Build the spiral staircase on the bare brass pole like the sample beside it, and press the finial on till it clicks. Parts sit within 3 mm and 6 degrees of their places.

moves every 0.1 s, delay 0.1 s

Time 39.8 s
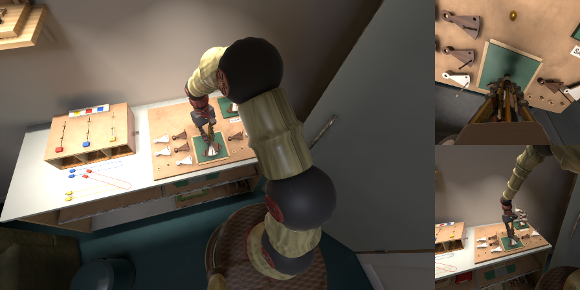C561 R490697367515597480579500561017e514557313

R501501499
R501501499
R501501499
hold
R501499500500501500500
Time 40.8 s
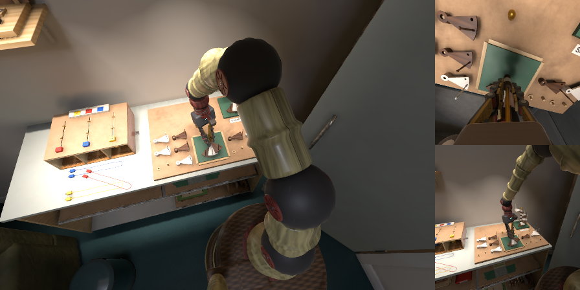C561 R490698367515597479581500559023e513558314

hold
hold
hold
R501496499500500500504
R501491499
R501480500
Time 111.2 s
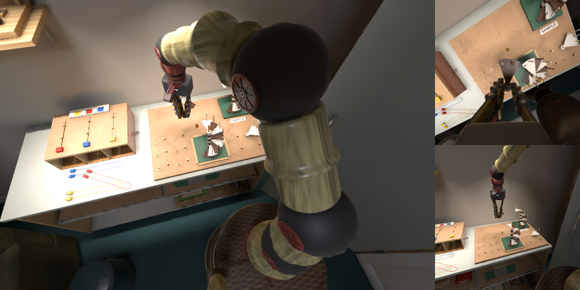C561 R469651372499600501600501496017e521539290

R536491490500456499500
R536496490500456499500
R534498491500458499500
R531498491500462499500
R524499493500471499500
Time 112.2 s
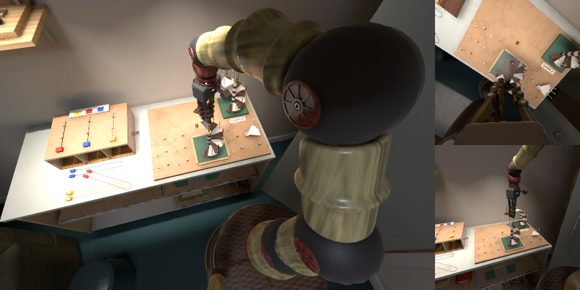C561 R490651366500600500561500579017e531535281

hold
hold
hold
hold
hold
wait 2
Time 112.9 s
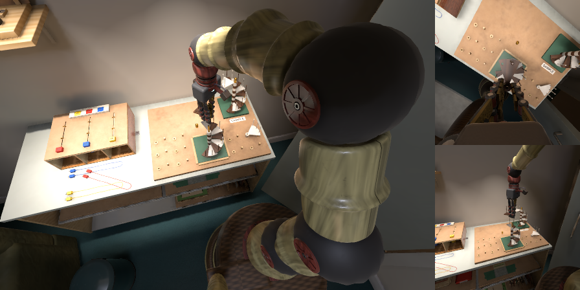C561 R490651366500600500561500579017e531535281

hold
R501501499
R501504499
R501510500501500500500
R501513501
R501514500
R501512499
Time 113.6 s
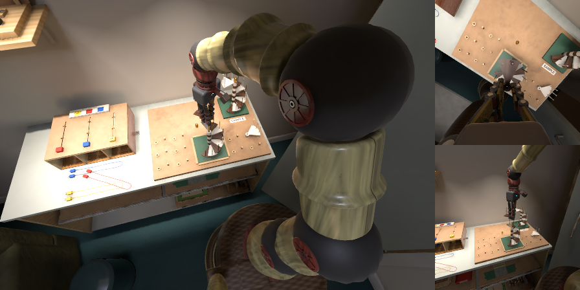C561 R490656367500600500561500579017e529536284

R501509499
R501506499
R501503499
R502503499
R502503499
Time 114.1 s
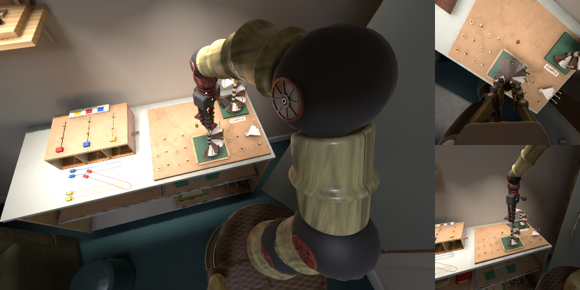C561 R490661366500600500561500579017e529537285

R502503499
R501503499
R501503499
R502506499
R502507499
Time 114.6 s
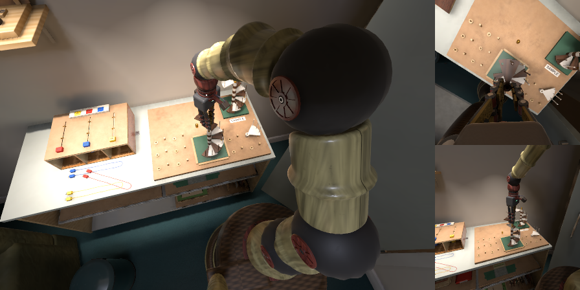C561 R490664367500600501561500579017e528538286

R501512499
R501516499
R501514499
R502508499
R502503498
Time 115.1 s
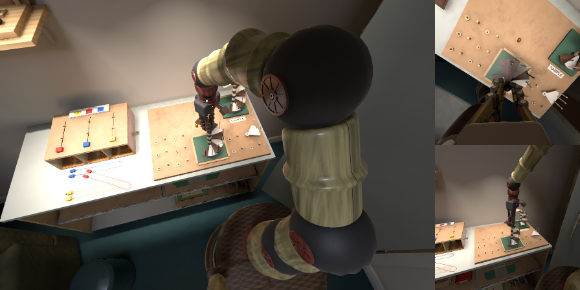C561 R490671366500600500561500579017e527540289

hold
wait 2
R501499499
R501500499
R501501499
R501502499
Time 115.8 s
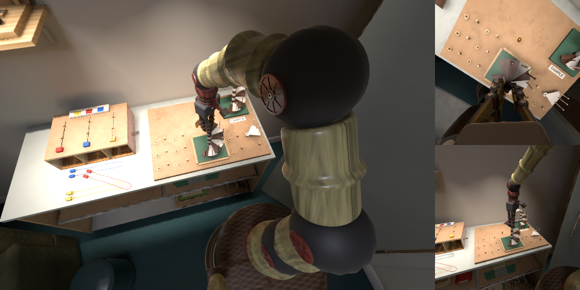C561 R490672366500600501561500579017e526540290

hold
R502500499500500500513
hold
hold
R501499499
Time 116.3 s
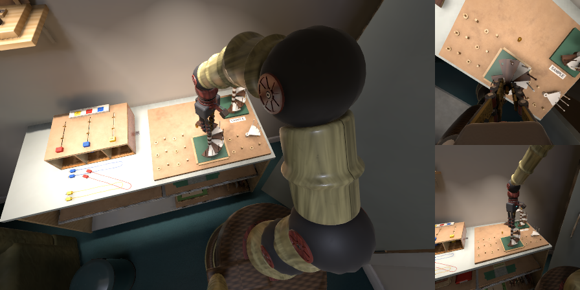C561 R490673366500600500561500579020e526541290

hold
hold
hold
hold
R502495499501500501504
R502490499
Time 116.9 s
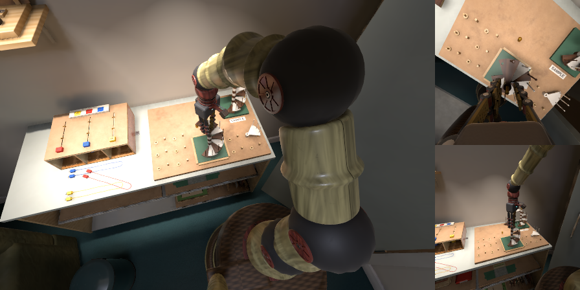C561 R490673366500600501561499579030e527540290

R503479499500501500500
R505469500500504500500
R511464504500511500500
R520465506500519500500
R530474509499529500500
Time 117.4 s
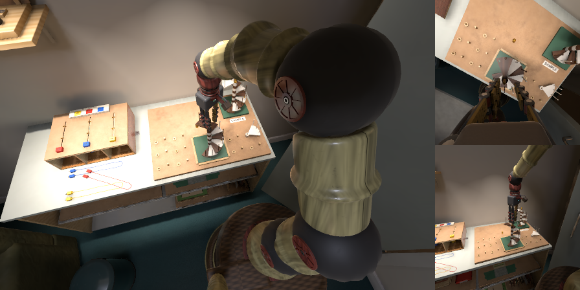C561 R494658368500600501573499569034e531536284

R537484512499536500500
R541494513499540500500
R541500513500541500500
R541509513500541500500
R542519513500541500500
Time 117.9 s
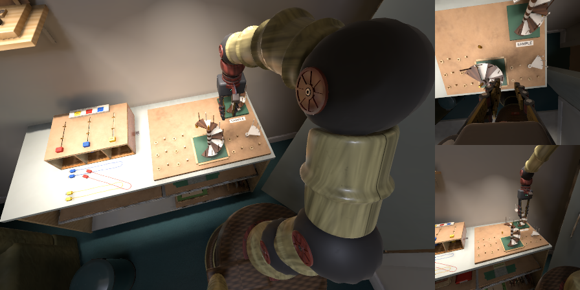C561 R514656375499600500600501504034e536536286

R542533513500541499500
R542544513500541499500
R539551512500538500500
R534552510501533500500
R525545506501524499500
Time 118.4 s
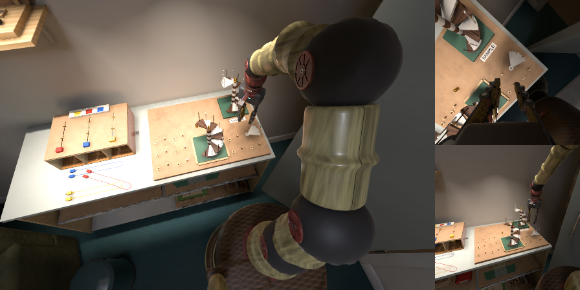C561 R535682382499600499575500434034e540544300

R516534503501516499500
R507520501501508499500
R502509500
R500502499
hold
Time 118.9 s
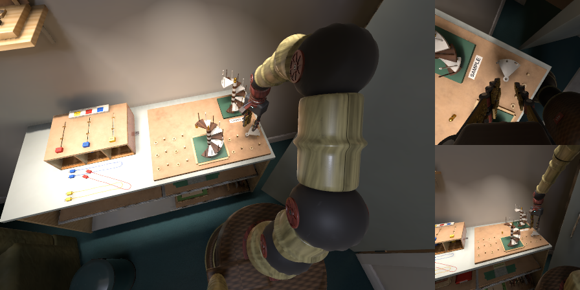C561 R538690383500600500568500427034e542549307

hold
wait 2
R500499499
R499499499
hold
R500499500
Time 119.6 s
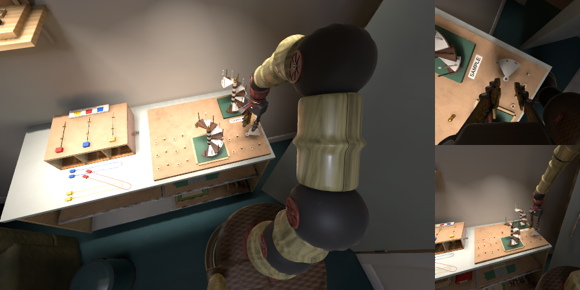C561 R538690383500600500568500427034e541549307

hold
R501499499
hold
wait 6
R500501499
R500505499
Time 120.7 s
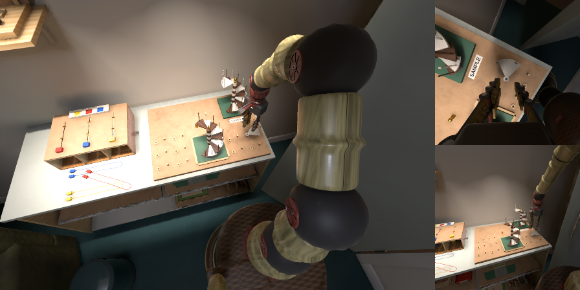C561 R538691383500600500568500427034e541549307

R499514500
R499522500
R499528500
R499529500
R500525499
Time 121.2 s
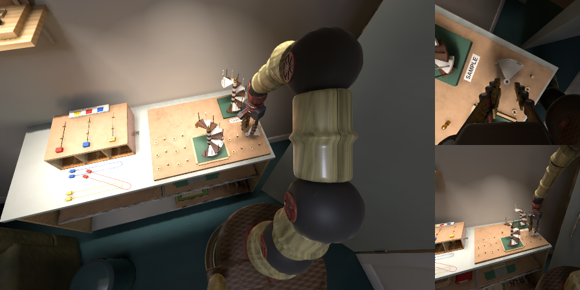C561 R537702384500600499568499427034e541555314

R501518498
R501510499501501501500
R500505498
R500501499
hold
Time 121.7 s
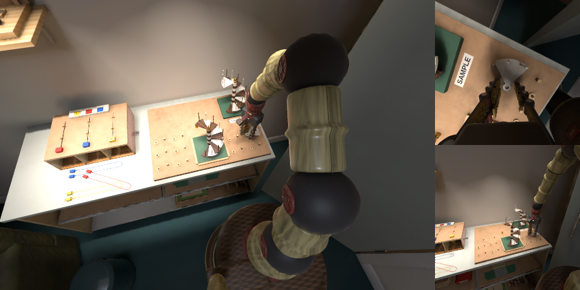C561 R537709384500600500567500426034e541558318

R501499499500499500466
hold
R501499499500500500500
hold
R500498499
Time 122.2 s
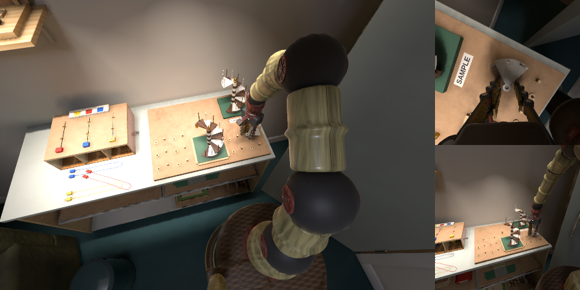C561 R537710384500600500568500427026e541558318

hold
hold
hold
hold
hold
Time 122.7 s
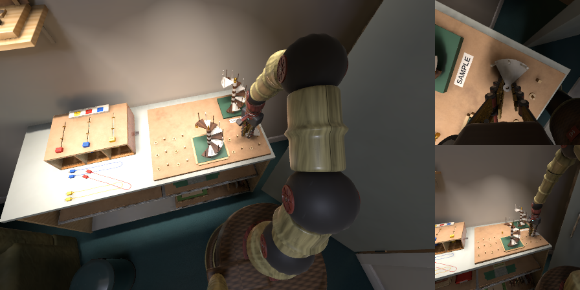C561 R537710384500600500568500427017e541558318

hold
hold
R501496499
R500491499
R500479499
R500467499500499500500
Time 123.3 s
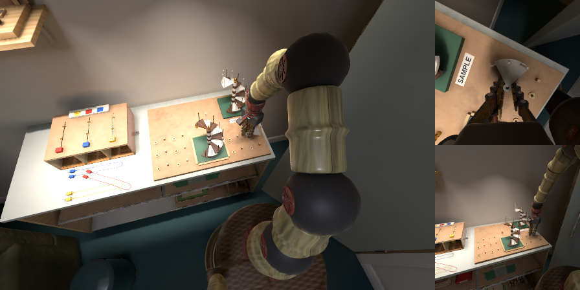C561 R537706383500600500568500427017e541556315

R497454497500495500500
R493445496500488500500
R486441494500478500500
R481440493500469500500
R476440491499462500500
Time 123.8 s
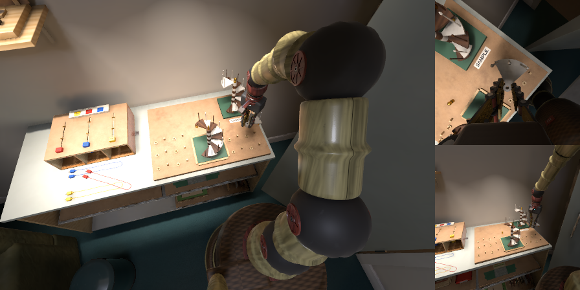C561 R532679382500600501587501450017e539544299

R474441490499458500500
R472444490499457500500
R472451489500457500500
R473464489500456500500
R474477489499456500500
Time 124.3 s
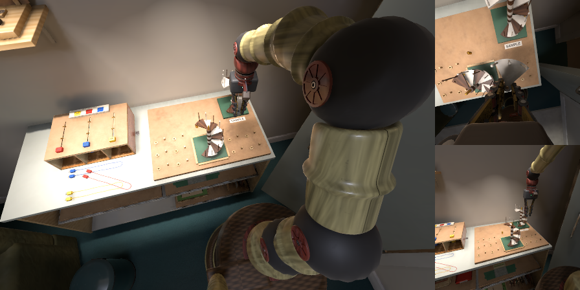C561 R518653377500600501597500525017e537536284

R473488490499456500500
R473495490500457501500
R474498489500457501500
R475499488500457501500
R474499489500457500500
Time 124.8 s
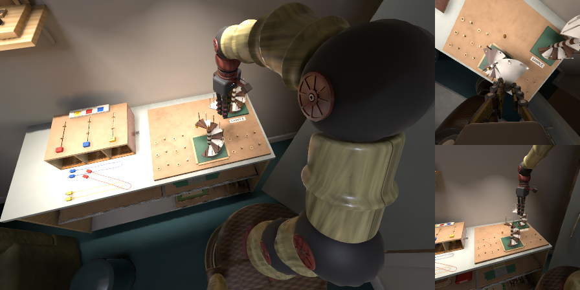C561 R504650371500600500550501587017e534535281

R474499489500457500500
R476498490500460501500
R479498491500464501500
R485498493500473501500
R491500495500482500500
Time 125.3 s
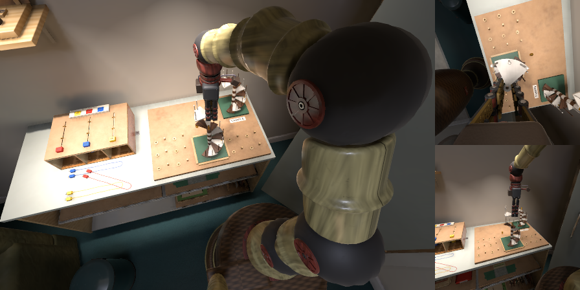C561 R491650367500600499484501599017e531535281

R496503497500491500500
R499505499
R501503499500500501500
hold
hold
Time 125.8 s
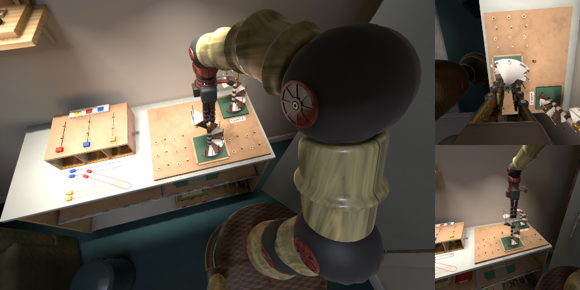C561 R490652366499600499477501597017e531535281

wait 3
R502498499
hold
R502498499
hold
hold
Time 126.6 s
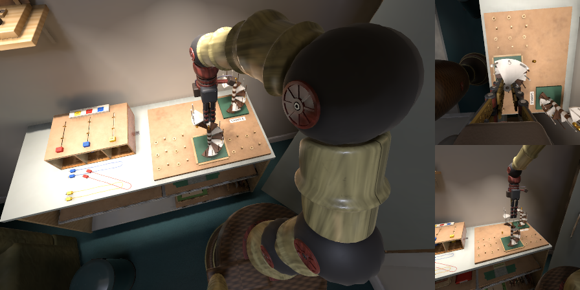C561 R490652366500600499477501597017e531535281

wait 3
R501501499
R501505500
R501510500
R501513501
R501514500
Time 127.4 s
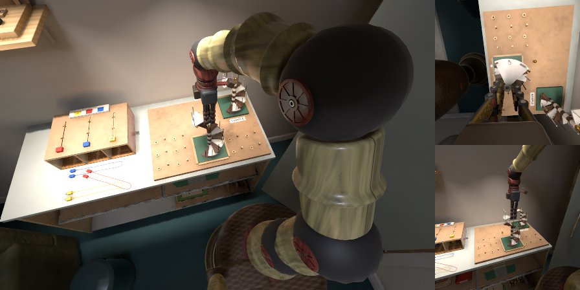C561 R490656367500600499477501597017e530537284

R501512500501500499500
R501509499
R501505499500500500500
R501503499
R501502499
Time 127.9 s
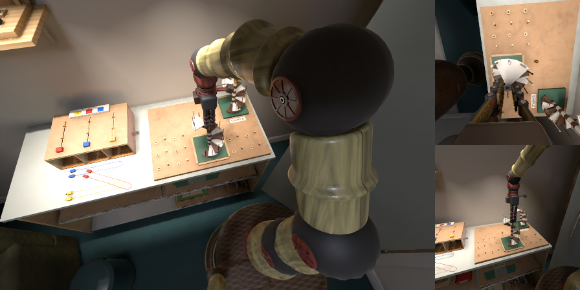C561 R490662367500600499477501597017e528538286

R501503499
R501503499
R501503499
R502504499
R502505499
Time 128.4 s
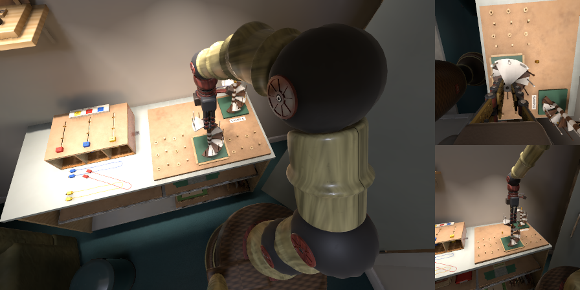C561 R490664367500600499477501597017e528538287

R502506499
R501507499
R501506499
R501503499
hold
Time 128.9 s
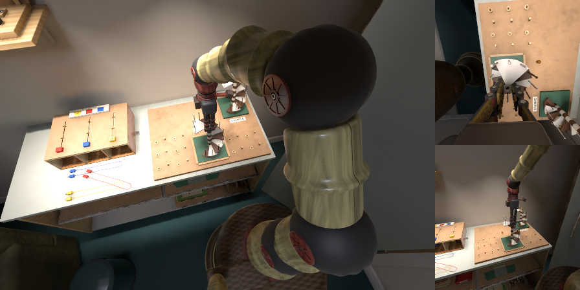C561 R490668367500600499477501597017e527539288

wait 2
R502499499
R502500499500501500500
R501501499
R501501499
R501501499
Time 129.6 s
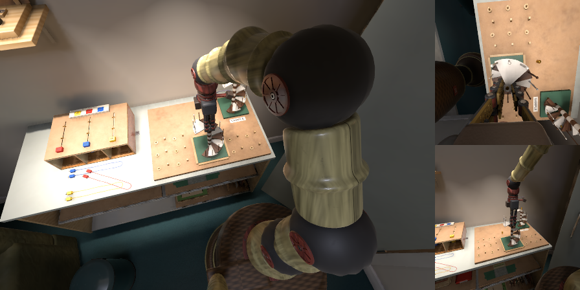C561 R490668367501600499478501597017e527540289

R502500499500500500513
hold
hold
hold
hold
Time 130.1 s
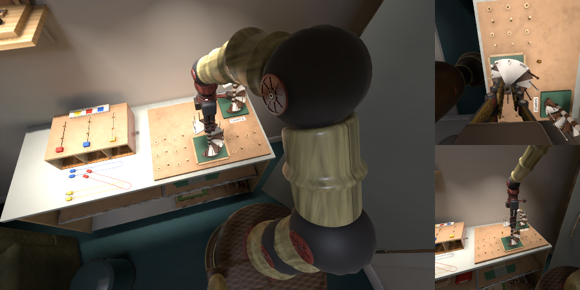C561 R490669367501600499478501597019e527540289

R501499499
hold
hold
Re497497504
hold
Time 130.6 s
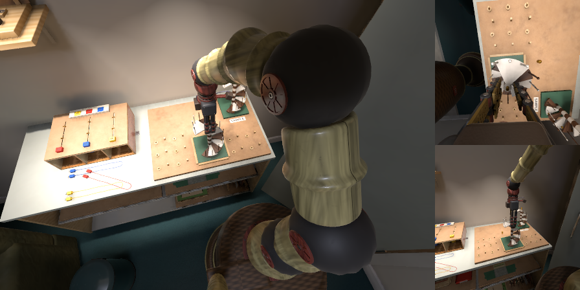C561 R490669367501600499478501597030e527540289

hold
hold
R501495499500500501504
R501489499
R502478501
R502468506
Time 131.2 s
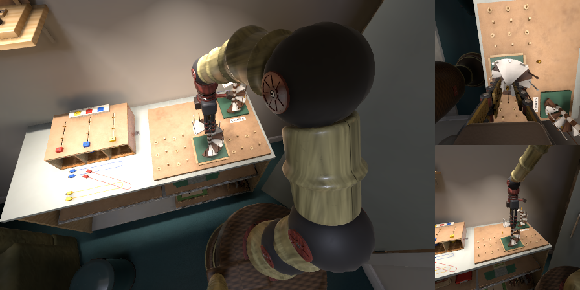C561 R490667366500600499478501597030e528538287

R500463517
R499465529
R494478540
R487493546
R477512545501500500500
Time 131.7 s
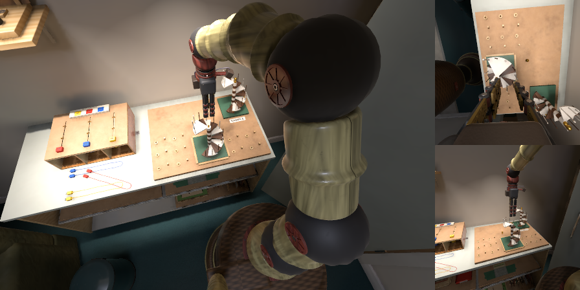C561 R487652381500600499478501597034e525540296

R470527539
R469541528
R473550518
R483555510
R493555504
